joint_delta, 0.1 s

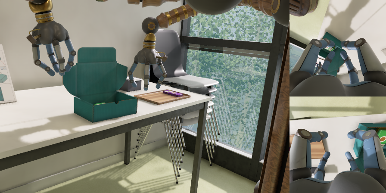R joints 44 103 -113 100 100 -65 10, 697 -248 857, 0 0 -100, 75 66 0, 91, tips 0 -56 179, 55 0 179, 0 55 179, -55 0 178. L joints 47 89 -88 92 100 -82 -58, 737 199 956, -1 -26 -96, 22 94 -26, 36, tips 0 28 179, 28 0 179, 0 -28 179, -27 0 179. Torso joints 247. Base. Camera -200 715 1128, 66 -71 -24, -72 -69 6

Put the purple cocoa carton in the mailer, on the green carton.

R536496494477506501436500t500501500i501500500m500500500r500500500 L500500499499500500500501t500500500i500500500m500500500r500500500 B500500500
